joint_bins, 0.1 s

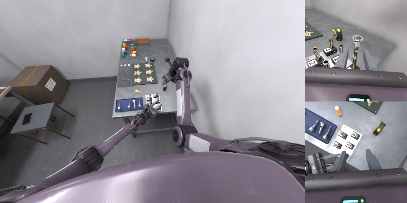R joints 29 -10 14 88 -8 -94 148, 641 -208 1077, 37 19 -91, 50 -87 2, 47. L joints 25 5 -62 52 3 15 -153, 572 -143 908, 63 -75 -20, -77 -64 0, 36. Torso joints 893. Camera 129 -16 1593, 57 -10 -82, -18 -98 0

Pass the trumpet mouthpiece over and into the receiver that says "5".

128 128 128 128 128 128 128 108 122 141 128 148 129 121 129 84 128
